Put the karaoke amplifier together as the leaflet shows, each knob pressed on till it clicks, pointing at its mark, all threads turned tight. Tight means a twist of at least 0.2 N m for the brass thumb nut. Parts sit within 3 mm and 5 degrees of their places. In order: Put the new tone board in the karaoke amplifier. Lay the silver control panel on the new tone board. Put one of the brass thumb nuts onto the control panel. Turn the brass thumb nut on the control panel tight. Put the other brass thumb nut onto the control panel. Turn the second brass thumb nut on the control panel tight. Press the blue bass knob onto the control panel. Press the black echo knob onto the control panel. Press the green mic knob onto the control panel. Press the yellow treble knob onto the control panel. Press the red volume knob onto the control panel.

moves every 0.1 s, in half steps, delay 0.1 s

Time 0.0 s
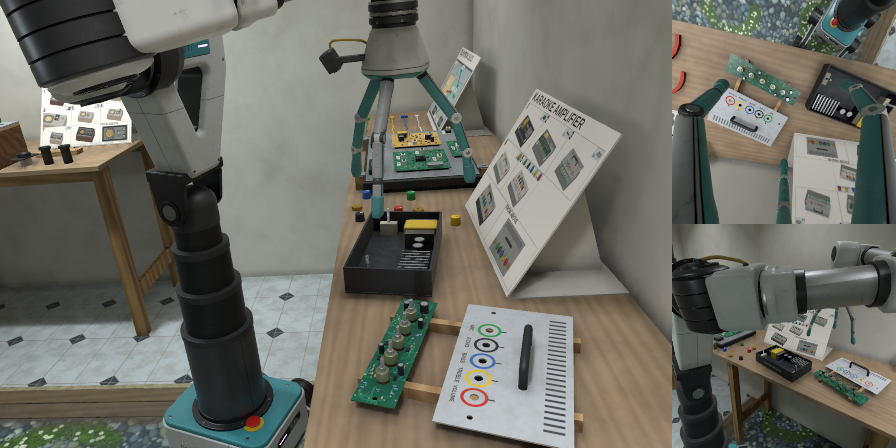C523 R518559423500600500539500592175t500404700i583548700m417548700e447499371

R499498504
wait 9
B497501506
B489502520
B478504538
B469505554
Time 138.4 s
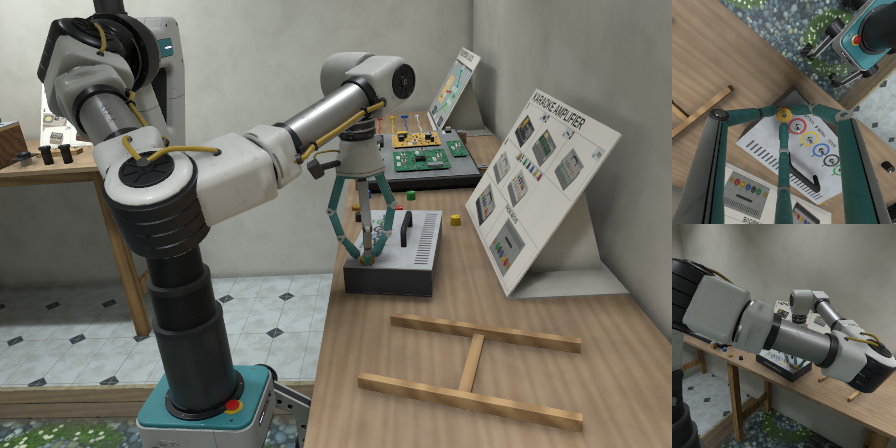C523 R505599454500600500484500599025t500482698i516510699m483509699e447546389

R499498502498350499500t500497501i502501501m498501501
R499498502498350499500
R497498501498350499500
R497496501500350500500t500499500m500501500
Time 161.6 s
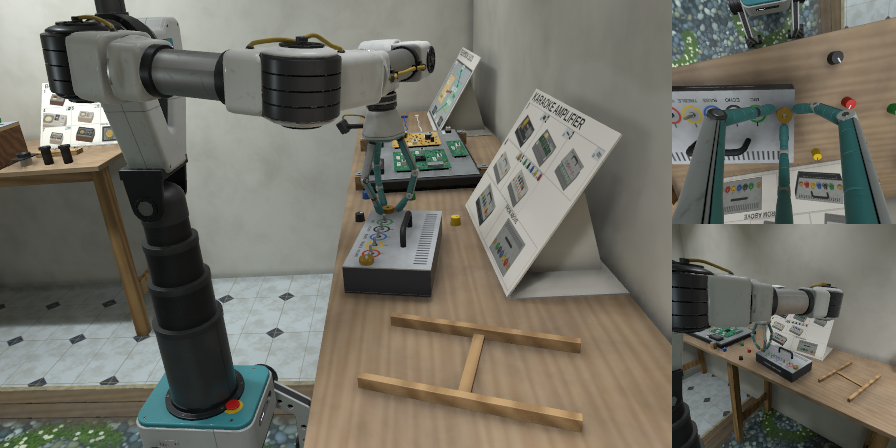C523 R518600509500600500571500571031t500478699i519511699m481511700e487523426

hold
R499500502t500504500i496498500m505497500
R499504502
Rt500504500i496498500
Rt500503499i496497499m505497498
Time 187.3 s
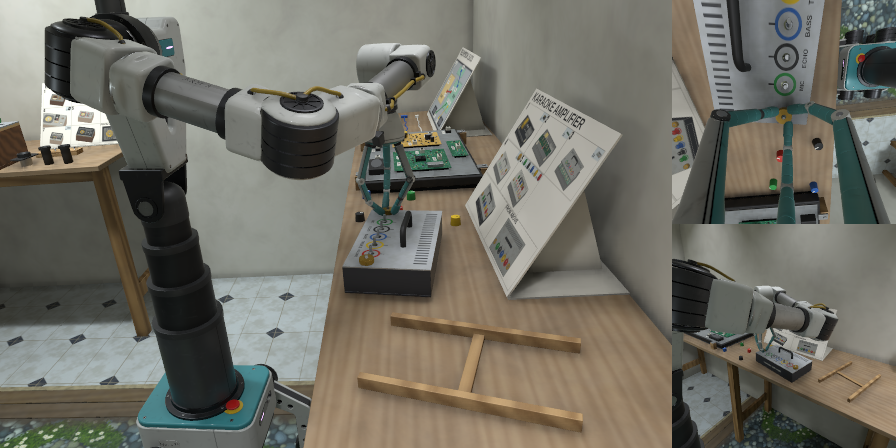C523 R518601509500600500425500566017t500485698i514504698m492512698e484540428

Ri452483474m534461474
R499498502500516500500e497510501
R499498502500542500500
R499498502498568499500i452484474m533460474
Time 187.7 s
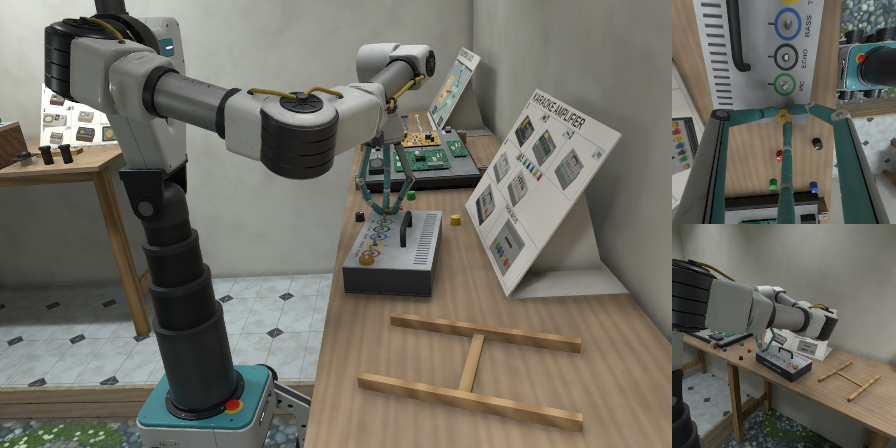C523 R518601509500600500426500567017t500485698i514504698m491512698e484540428

R499498502498582499500
R499498502498574499500
R499498502500548500500
Ri452484474m533459474
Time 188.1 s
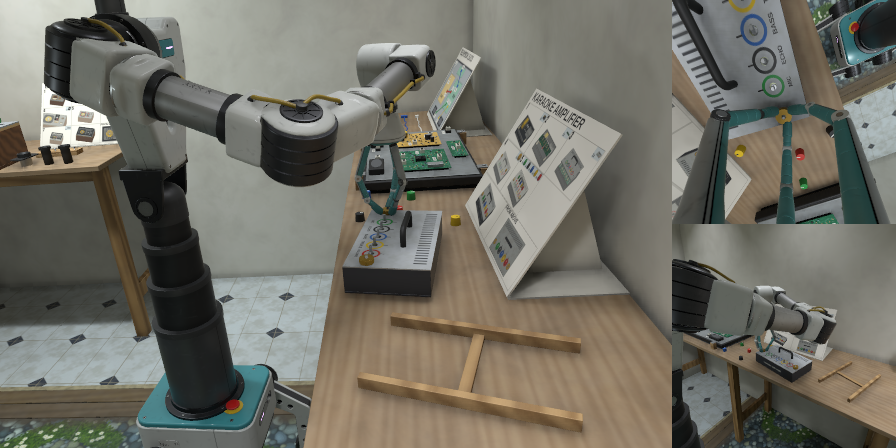C523 R518601509499600500458500591017t500485698i514505698m491512698e483543429

hold
Rt501535484i452485474m532458473
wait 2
R497498501498506499500t501535484i451486474m532457473
R497498501498510499500
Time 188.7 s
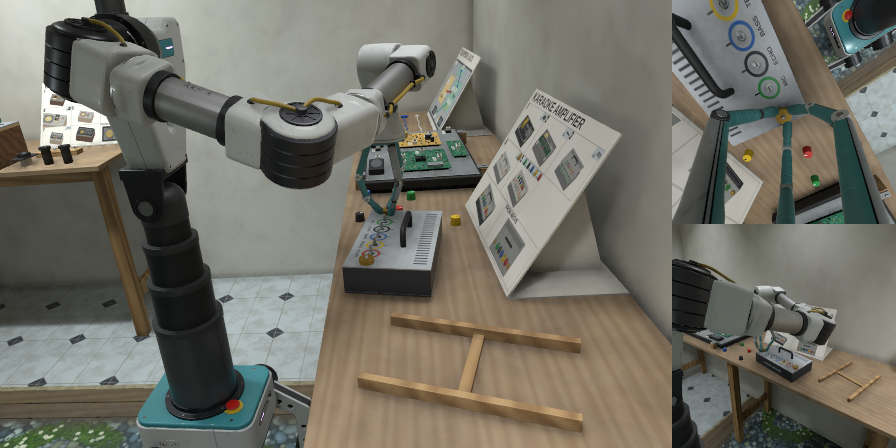C523 R518601509499600500466500594017t500485698i514504698m491512698e483543429

hold
R500498500500506500500t501535485i452487475m532456473
hold
hold
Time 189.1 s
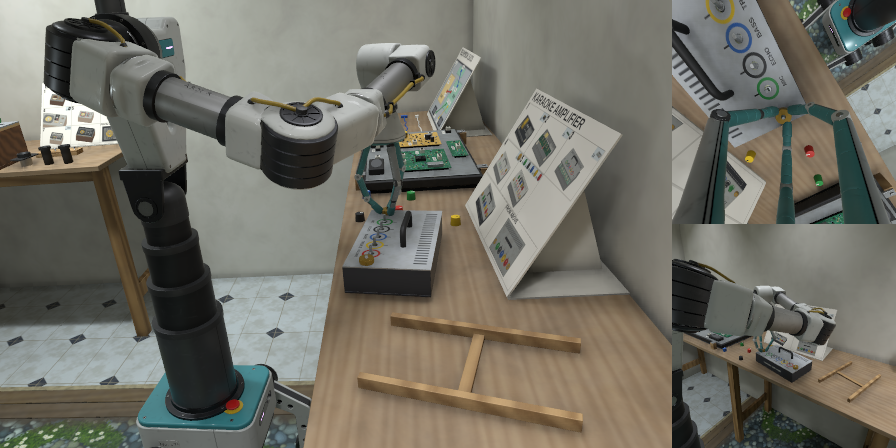C523 R518601509499600500470500595017t500485698i513505698m491511698e483543429

R497498501500518500500t501535484m531455472
R497498501498530499500
R497498501498530499500
hold
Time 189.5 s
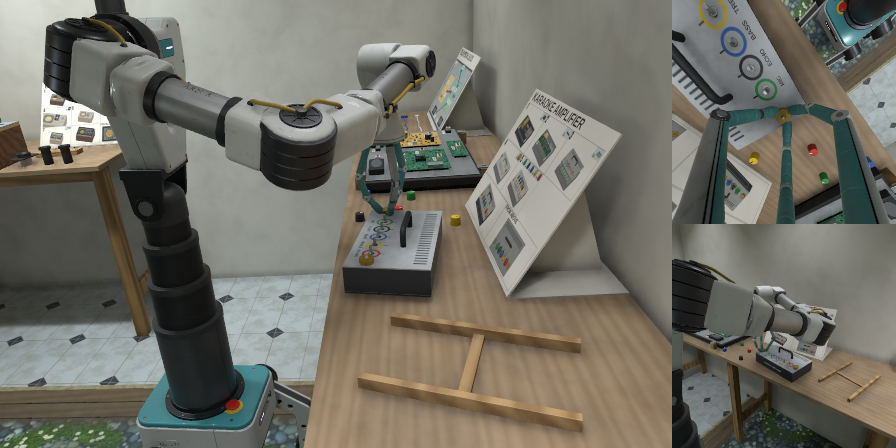C523 R518601509499600500479500598017t500485698i513505698m491512698e483544429

R498498499500508500500t501535484i452488475m531453472
hold
Rt501535485i451489475m530453472
hold
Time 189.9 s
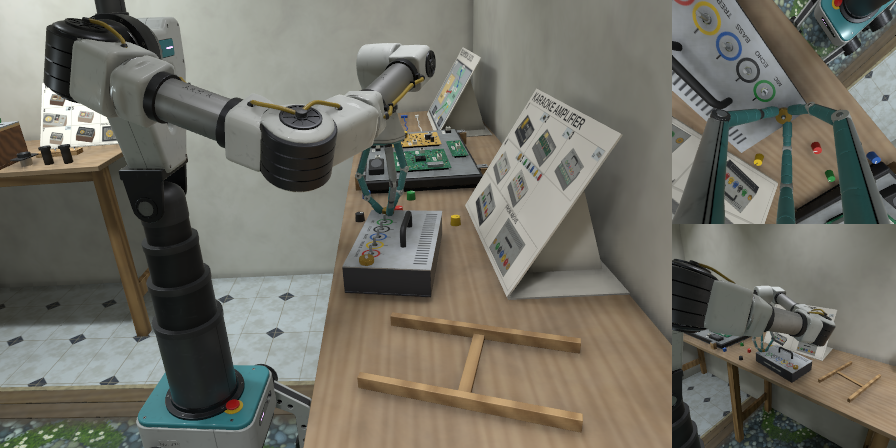C523 R518601509499600500483500599017t500485698i513505698m491512698e483544429

R499498502498508499500t501535485m530452472
R499498502498516499500t501535485
R499498502498520499500t501535485
R498498499500516500500t501535485i451489475
Rt501535485
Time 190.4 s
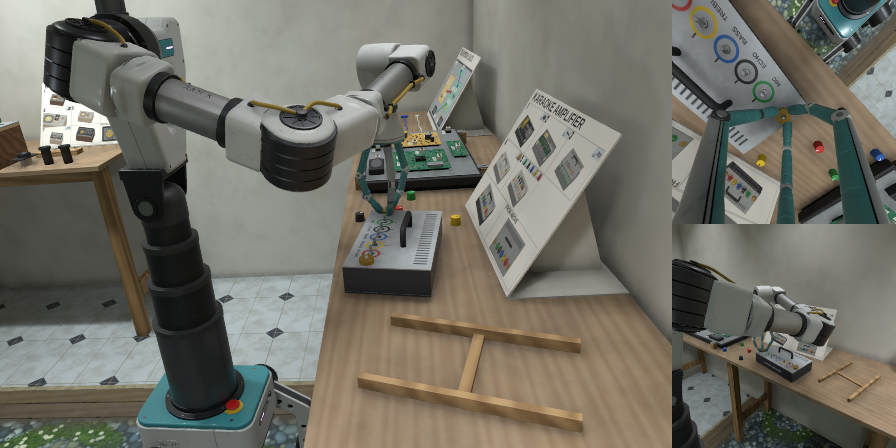C523 R518601509500600500489500599017t500485698i514505698m491512698e483544430

Rt501535485
Rt501535485
Rt501535485
Rt501535485i450490475
R497498501498512499500t501535485i450490474
R499498502498520499500t501535485
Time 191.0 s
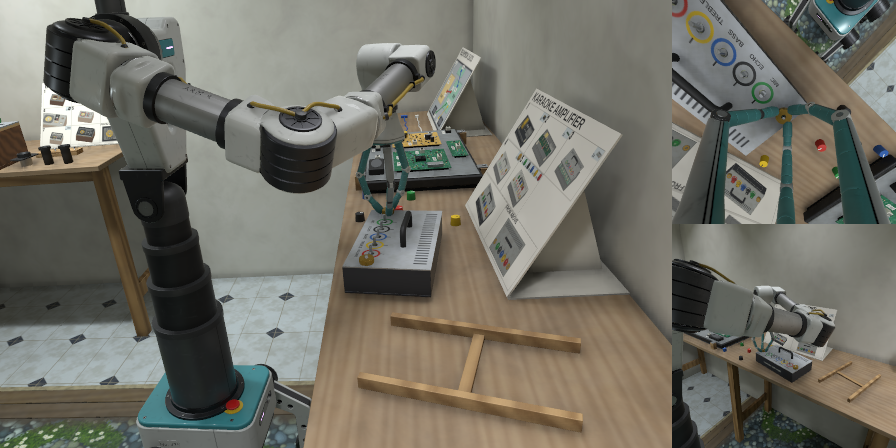C523 R518601509499600500492500600017t500485698i513505698m491512698e483545429

Rt501535485
R499498502500512500500t501535485m529451472
Rt502535485i449491474
Rt502535485
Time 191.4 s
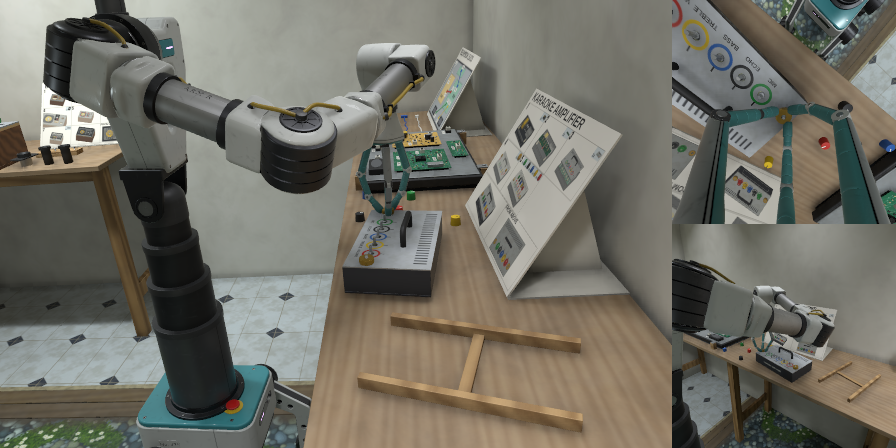C523 R518601509500600500500500600017t500485698i514505698m491512698e483545430

Rt502535485
Rt502535485
Rt501518494i475491490m521478489
Rt500501500i500500501m500500501
Rt500499500i500501500m499501500
Rt500499500i500502500m498500500
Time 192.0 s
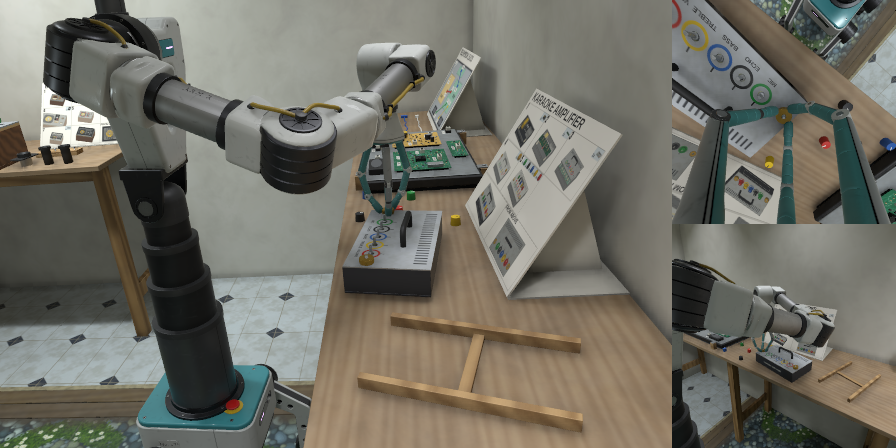C523 R518601509500600500501500600020t500483699i516504699m491514699e483545430

R497500501t500498499i500502499m498499499
Ri501502500m498499500
Rm498499500
Rm498499500
R499486502t500501500
R499466504500496500500m498498500
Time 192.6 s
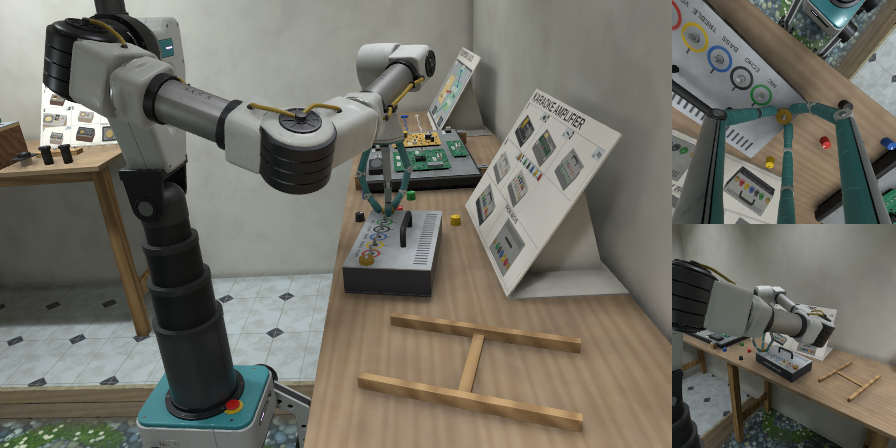C523 R518601509499600500502500600024t500481698i517506699m488515698e482545430

R495442524500482500500i500501500e521450508
R490430556500460500500t500500501i501501500m499500500e537422531
R485442597500432500500t500498501i501502500m497499500e547414563
R481474630500408500500i501503500m496499501
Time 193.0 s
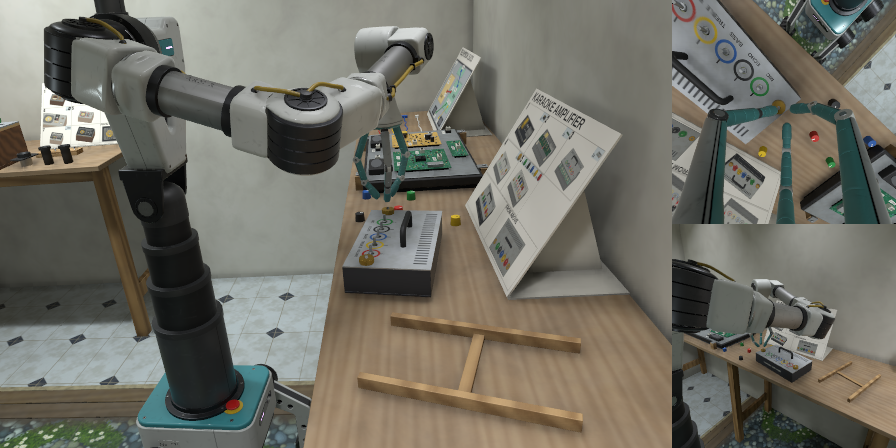C523 R518593514500600500489500599025t500482698i517507699m486513698e485539431

R477502652500388500500t500498501m496498501
R476520660500376500500t500498501
R474524664500370500500
R476526664501368498500
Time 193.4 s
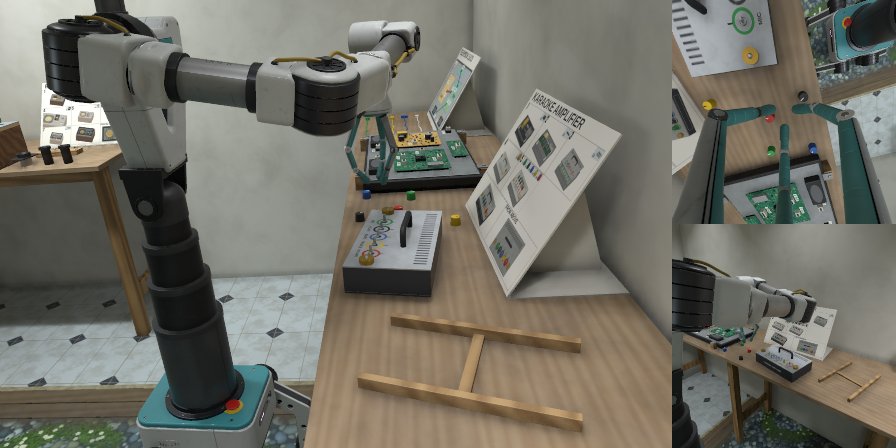C523 R514593538499600499432500573029t500479699i518510699m482511699e492531450

R475526662503374499500
R477528658503384499500
R479536633503406499500
R483544596501432498500
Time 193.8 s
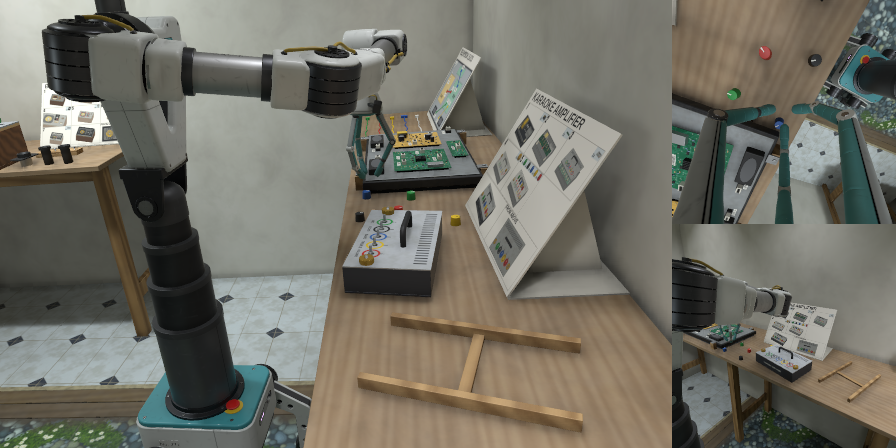C523 R510597564499600499401499512029t500479700i518510699m482511699e494530475

R490546556501458498500
R495538526501476498500
R498524510
R497512503
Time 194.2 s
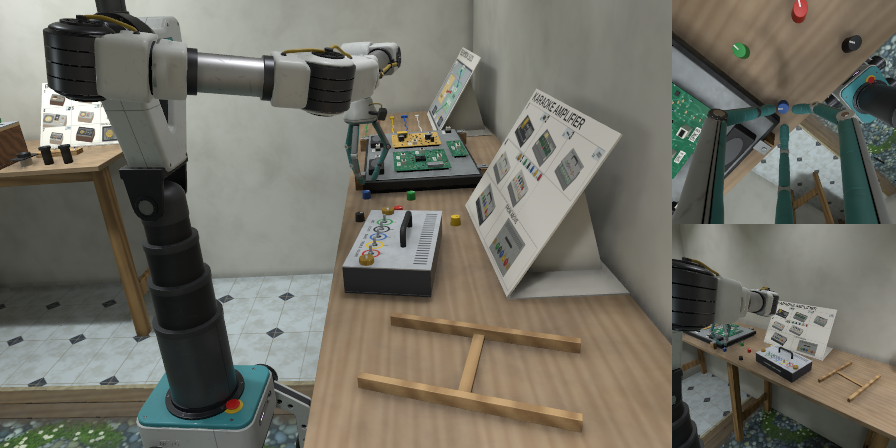C523 R509605574500600499401500486029t500479700i518510699m482511699e492531487

hold
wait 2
R498498499
hold
hold
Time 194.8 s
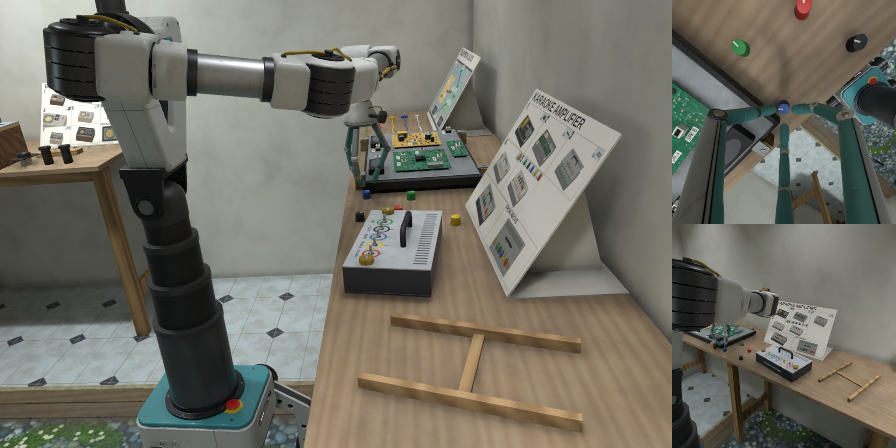C523 R509606574500600500401500486029t500479700i518510699m482511699e491532487

hold
hold
R498498499
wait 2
R496510499
R494522498
R494534498
R498536499
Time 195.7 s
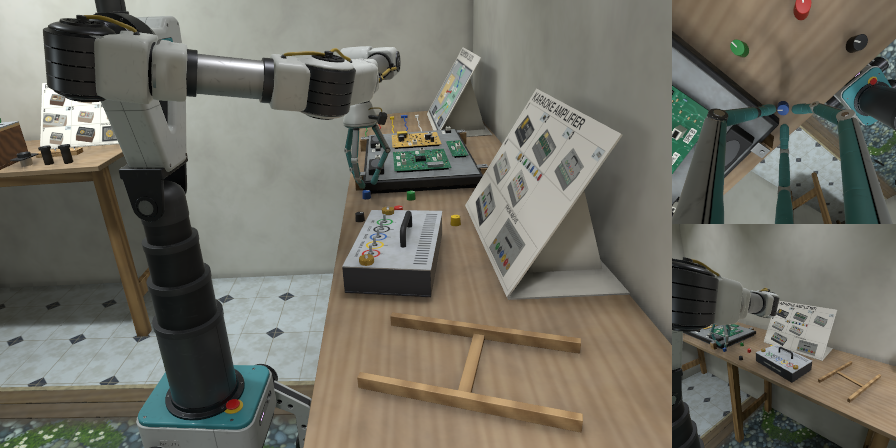C523 R509607574500600500401500486029t500479700i518510699m482511699e491533487

R500534500
R498528499
R497518501
R497508501
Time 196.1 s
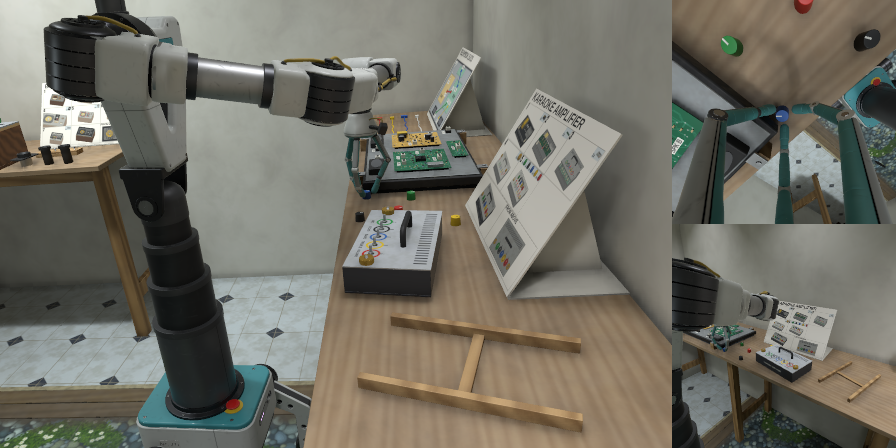C523 R509613574500600499401500486029t500479700i518510699m482511699e491536487

hold
hold
hold
Rt500505500i497498501m504497500
hold
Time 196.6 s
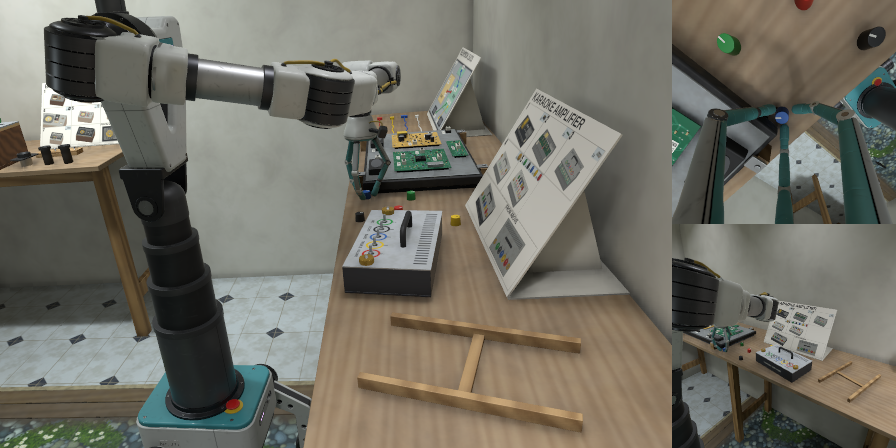C523 R509615574500600500401500486029t500479700i518510699m482511699e490536487

Rt500505500i496498500m504497500
Rt500503499i495498499m504498499
Rt500511496i486492495m513492495
Rt500511496i486492494m514491494
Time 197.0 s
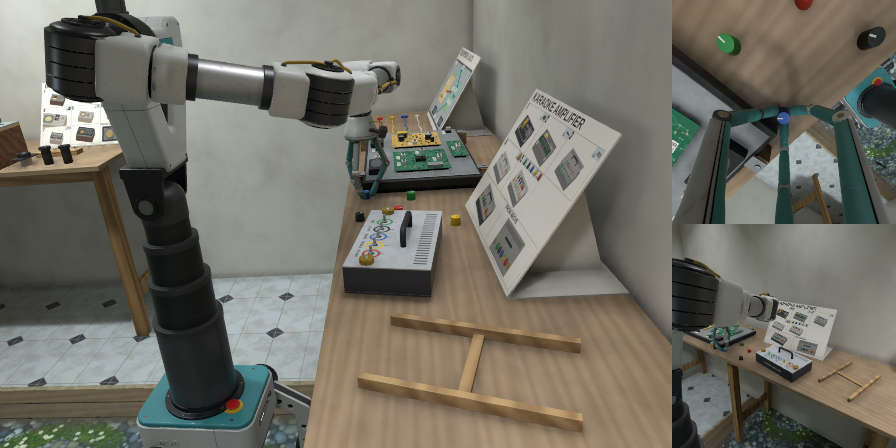C523 R509615574500600500401500486018t500484699i513508699m486509699e490536487

R498496499t500511496i487492494m515490494
R497492497i487492495
R493482495i488493495
R492470493t500511497
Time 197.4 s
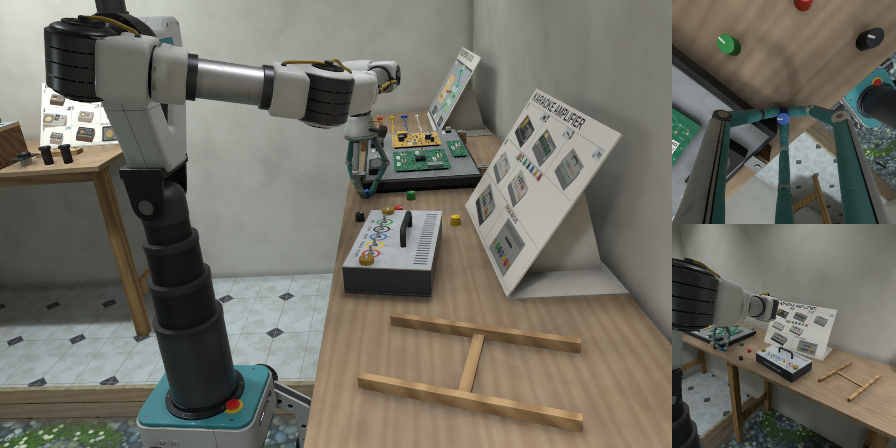C523 R508614573500600500401500486016t500486698i511507698m487508699e490536486

R492456493m515490494
R494444493500502500500
R497428480500508500500
R499412457500516500500
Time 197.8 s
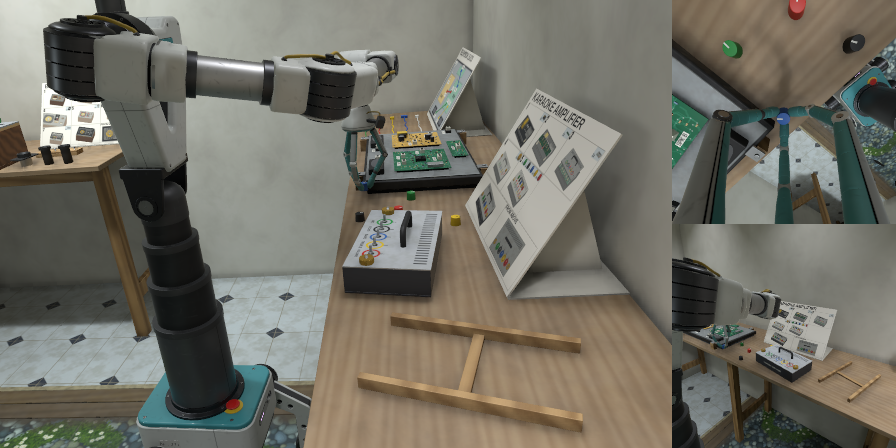C523 R508607572500600500401500486016t500486699i511507698m487508699e492534485

R500414421499526502500
R502436383499534502500t500510497i489493496m514491495
R503462356499542502500t500511496i487492495m515489494e506502361
R504480341500546500500t500513496i485491494m517488493
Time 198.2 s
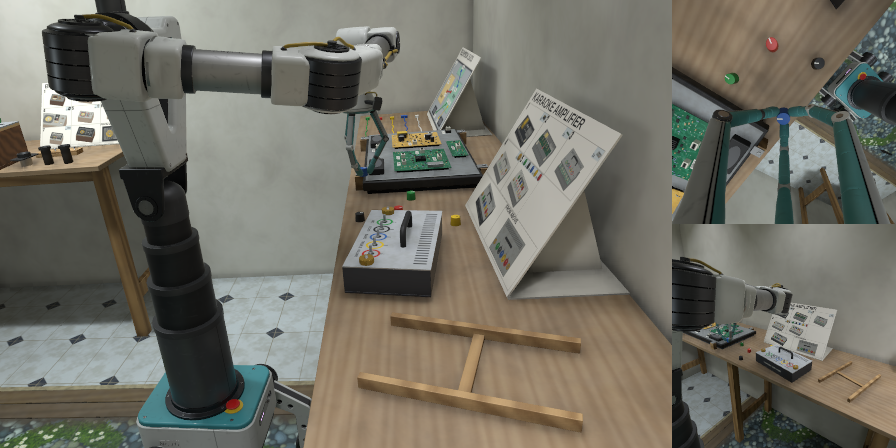C523 R508595559500600500400500501016t500486699i511507698m487508699e494528474

R504488337499550502500t500514495i484490493m519487492
R501490338499552502500
R501490338497552501500
R501492340497552501500t500509497i490494496m512491495
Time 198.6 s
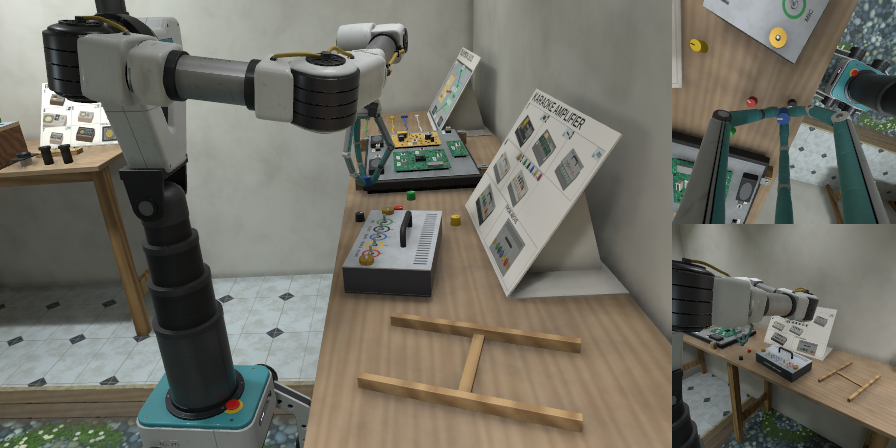C523 R509593532500600501404500529015t500486698i511507698m487508699e493529448

R503492341497552501500t500510497i489493496m514490494
R503492341499550502500i489494496m513491495
R502490342499546502500i489493496
R503490345497540501500
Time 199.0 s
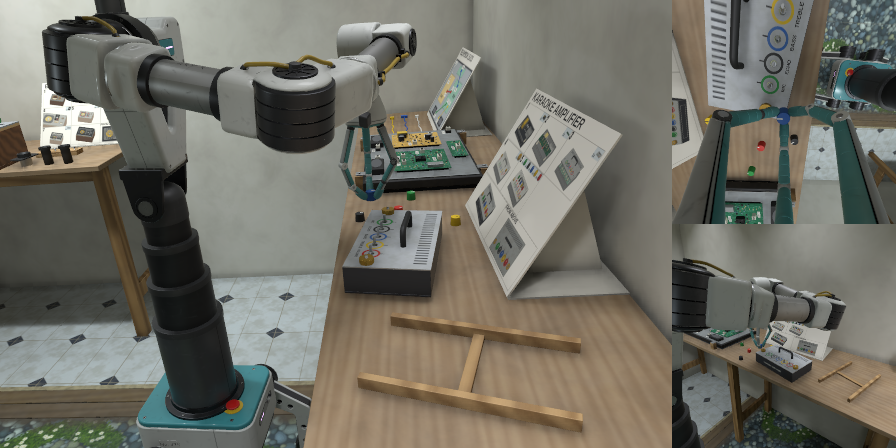C523 R510592505500600501417500556016t500486699i511507699m487508699e484530423

R502496366497534501500
R500508397497524501500
R501518436498514499500
R501522468498508499500
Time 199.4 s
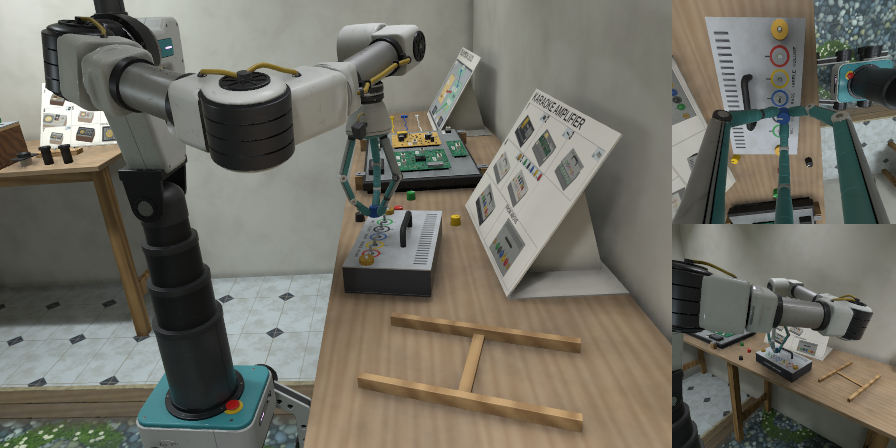C523 R510592483500600500429499570016t500486699i511507699m487508699e472529405

R500518489
hold
hold
hold
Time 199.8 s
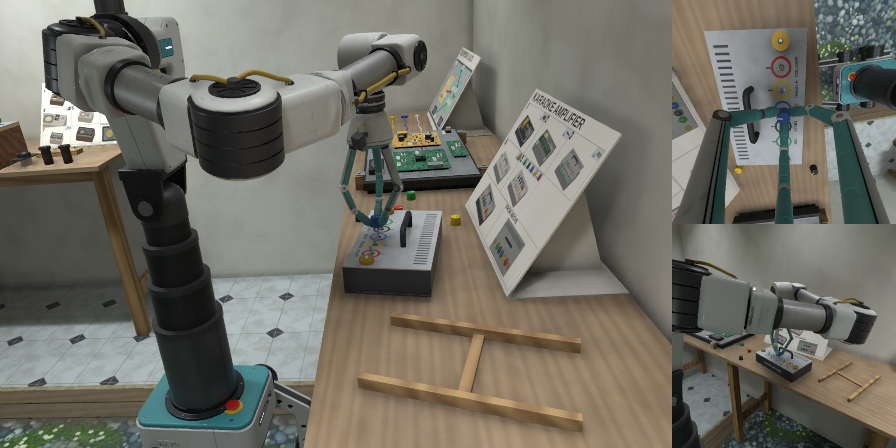C523 R511595480500600500430500572016t500486699i511507699m487508699e469530402

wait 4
Rt500509497i489494496m513490494
hold
R499498504
hold
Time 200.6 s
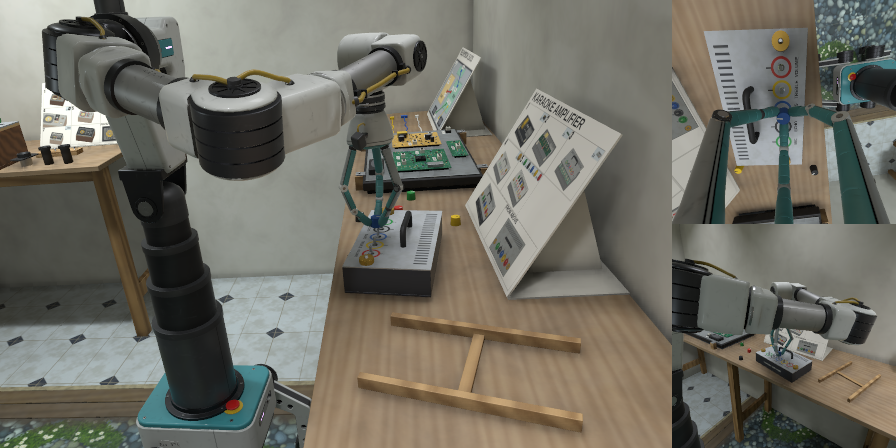C523 R510595480500600500430500572016t500485699i511507699m487507699e469530402

Rt500511497i488493495m514490494
hold
hold
R497502501503492499500
R498506499504486500500
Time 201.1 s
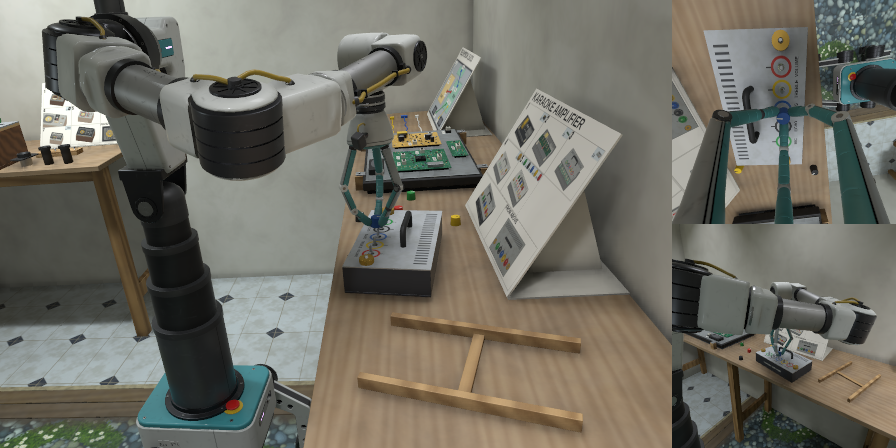C523 R511595480500600500430500572016t500485699i511507698m487507699e470530402

R498508499t499510497i490493496m513490494
R497510501
R499510504
R499514504
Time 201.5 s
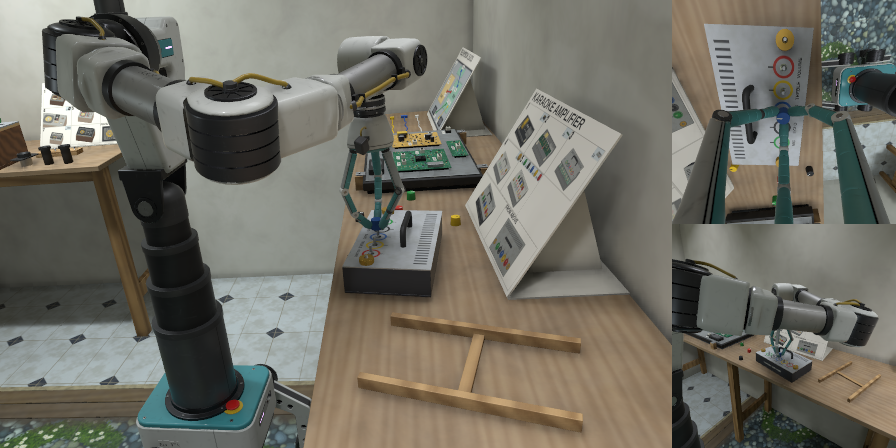C523 R511596480500600502426499568016t500485699i512506698m487507699e468531401

R499514502
R497518501
R497518501
R497518501
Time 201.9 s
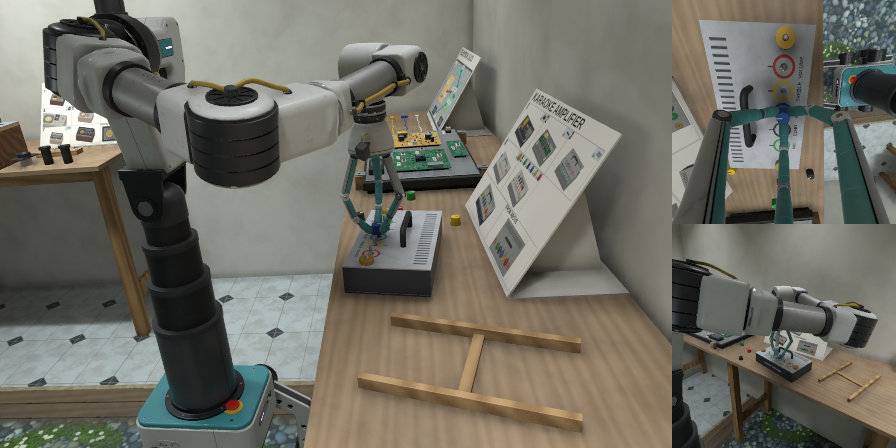C523 R511599480500600502426499567016t500485699i511506698m487507699e468532401

R497518501
R497520501t499513496i487492495m516488494
Rt499516495i483490493m519487492
R497514501t499519493i480488491m523484490
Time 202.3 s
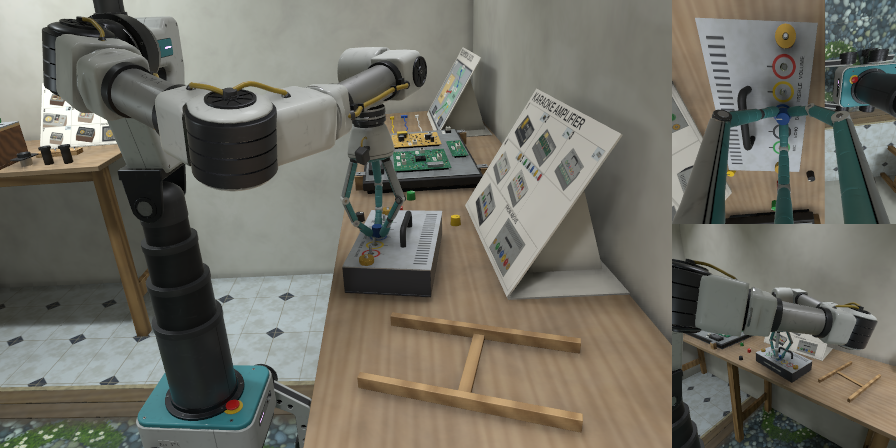C523 R511600480500600502426499567015t500485699i511506698m487507698e468533401

R497506501t499519493
R497498501t499519493i480488491m523484489
R497492501t499520493i478487491m525483488
R497488501t499521492i477487490m526482487
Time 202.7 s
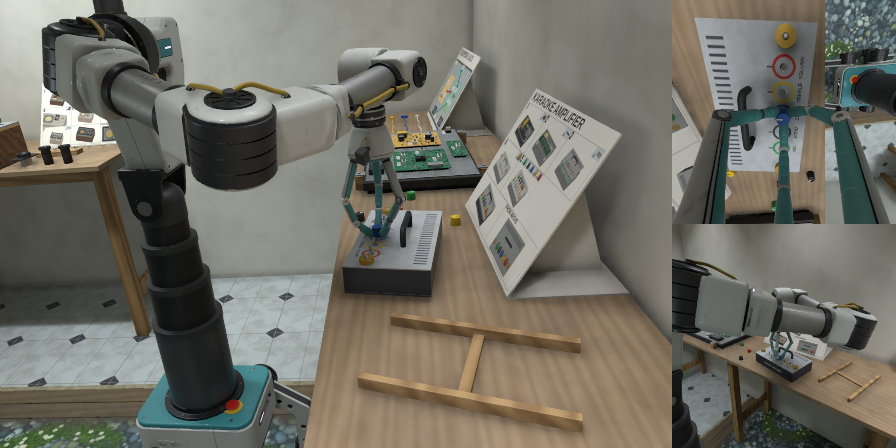C523 R511600480500600502426499567015t500486698i511506698m487507698e468533401

R497488503t499521492
Rt499518494i481488492m523484490
Rt499520493i479487490m525483488
Rt499519493
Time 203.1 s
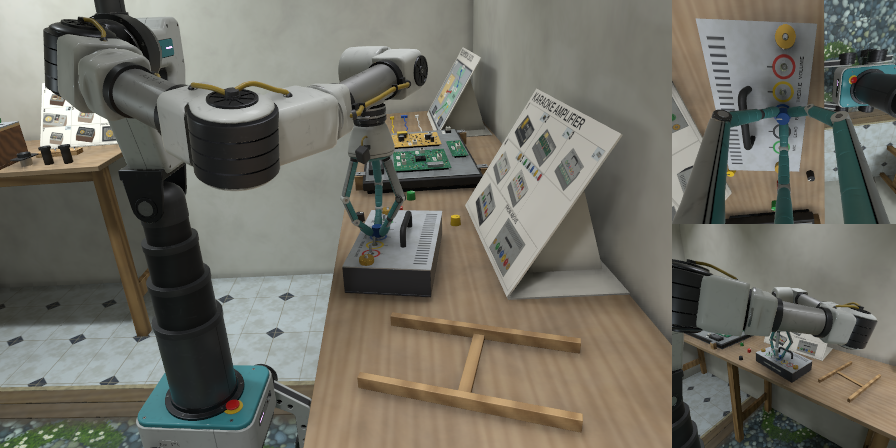C523 R511600480500600502426499567015t500486698i511506698m487507698e468533401

Rt499519493i480488491m523484489
Rt499518494i482489492m522484490
Rt500509497i491494496m511492495
Rt500501500i499500500m501500500
Rt500499500i501501500m499501500
Rt500499500i501501500m499501500
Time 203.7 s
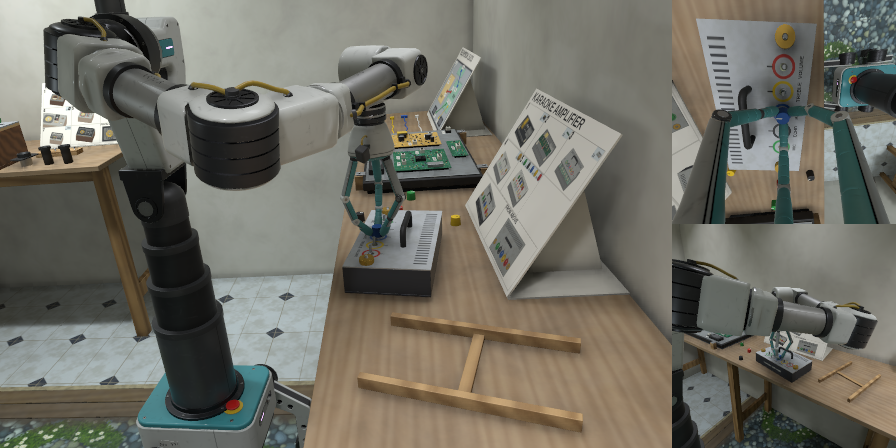C523 R510599480500600502426499567017t500484699i512506699m486508699e468533401

Rt500498499i501501499m498501499
Ri502501499
hold
Ri503502501m499500501
R499488502t500499501i503502501m499501501
